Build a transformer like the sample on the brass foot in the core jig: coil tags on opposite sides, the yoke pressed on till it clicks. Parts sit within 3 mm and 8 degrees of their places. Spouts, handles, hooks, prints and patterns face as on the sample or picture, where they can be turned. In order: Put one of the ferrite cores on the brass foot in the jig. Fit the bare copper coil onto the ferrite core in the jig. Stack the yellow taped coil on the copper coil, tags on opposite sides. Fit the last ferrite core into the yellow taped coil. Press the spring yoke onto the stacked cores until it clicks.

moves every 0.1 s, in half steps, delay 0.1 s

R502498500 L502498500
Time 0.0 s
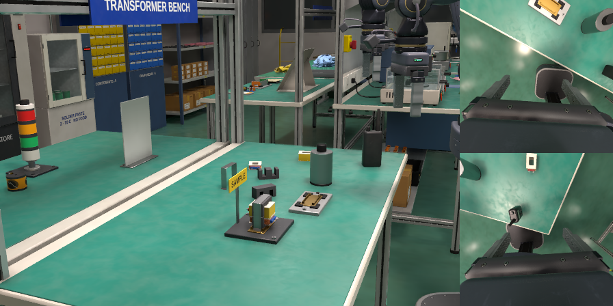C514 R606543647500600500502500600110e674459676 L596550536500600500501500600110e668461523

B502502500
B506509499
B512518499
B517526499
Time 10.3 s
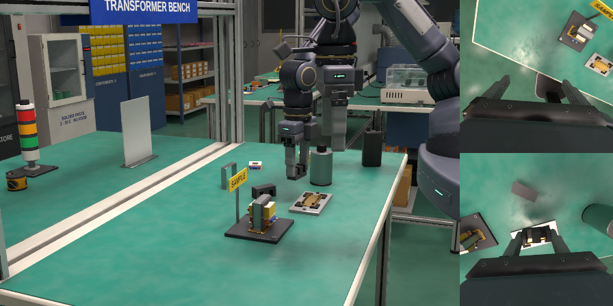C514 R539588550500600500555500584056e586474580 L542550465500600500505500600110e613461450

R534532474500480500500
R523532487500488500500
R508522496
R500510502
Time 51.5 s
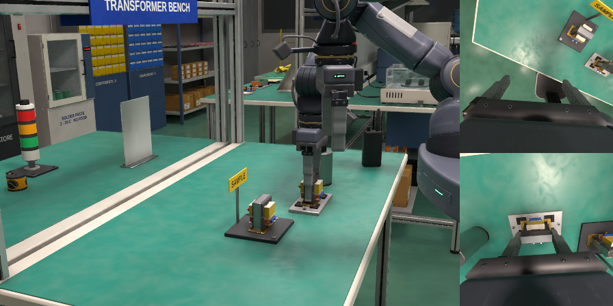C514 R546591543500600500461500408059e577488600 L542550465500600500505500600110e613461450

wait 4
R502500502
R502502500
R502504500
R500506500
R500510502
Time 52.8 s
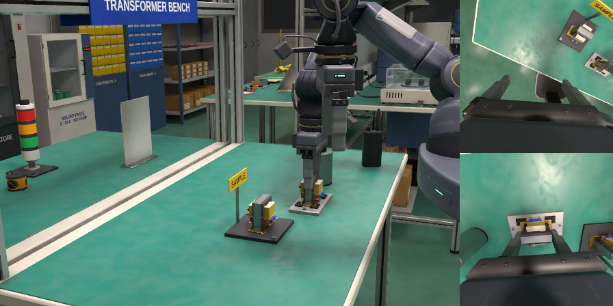C514 R546593544500600500461500408059e576489600 L542549465500600500505500600110e613461450

R502524500
hold
hold
R502510498
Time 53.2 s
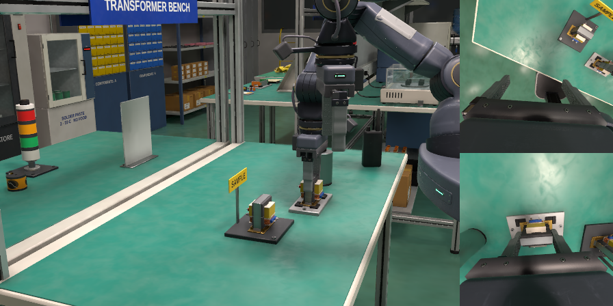C514 R546595544500600500461500408060e575490600 L542550465500600500505500600110e613461450

R502504498
R502498498
R502492498
R502490498
hold
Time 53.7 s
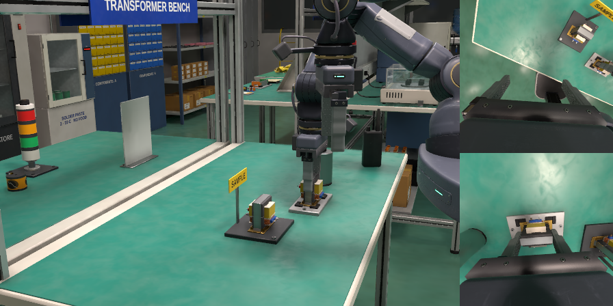C514 R546595544500600500461501408060e575490600 L542550465500600500504500600110e613461450

hold
hold
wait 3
R502498500
R502502500498500500518
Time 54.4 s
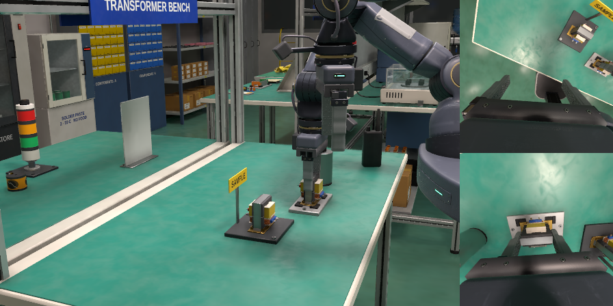C514 R546594544500600501461501408060e576490599 L542550465500600500505500600110e613461450

R502504500
hold
R502500500
R502498502
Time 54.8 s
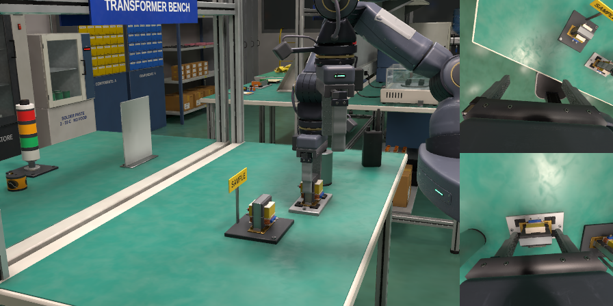C514 R546595543500600500461500408078e575490600 L542550465500600500505500600110e613461450

R502488502
R502474502
R502454500
R502438500
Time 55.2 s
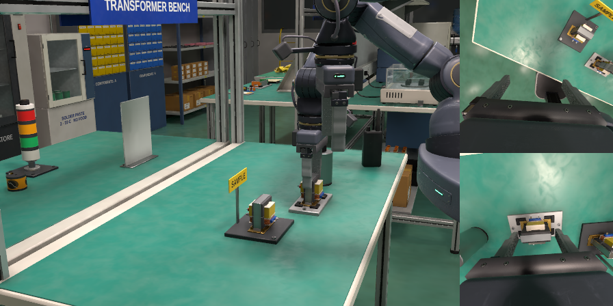C514 R546591543500600500460500408078e576489600 L542550465500600500504500600110e613461450

R502428502
R502426502
R500436500e523480511
R500452500e515488509
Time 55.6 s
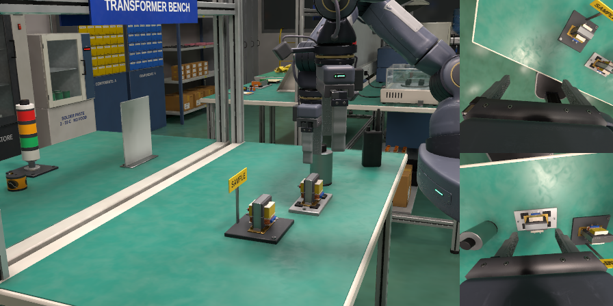C514 R546576543500600500461500408078e583482602 L542550465500600500505500600110e613461450

R502470500
R502482500
hold
hold
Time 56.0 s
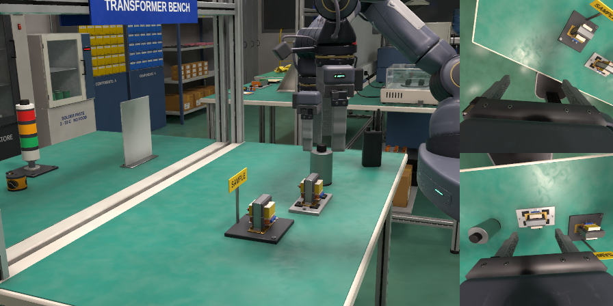C514 R546570543500600500461500408078e585480603 L542550465500600500505500600110e613461450

hold
R502498502
hold
hold
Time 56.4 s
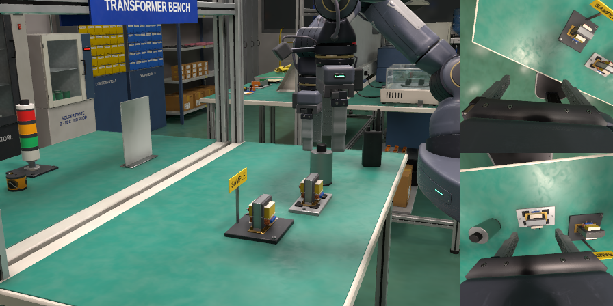C514 R546570543500600500460500408078e586480603 L542550465500600500505500600110e613461450

hold
hold
hold
hold
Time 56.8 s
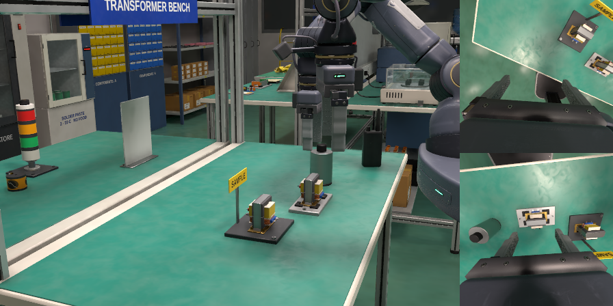C514 R546570543500600500461500408078e586480603 L542550465500600500505500600110e613461450

done
